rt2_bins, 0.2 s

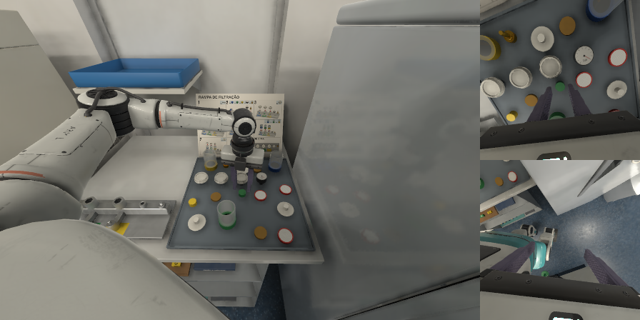R 161 -243 1179, 0 0 -100, 0 -100 0, 128. L 480 242 916, 0 0 -100, 34 -94 0, 41. Base. Head 31 40. Camera 143 44 1373, 65 40 -64, 52 -85 0

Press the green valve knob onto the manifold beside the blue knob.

0 128 128 128 128 128 128 0 128 128 124 128 128 128 172 128 128 128 128 128
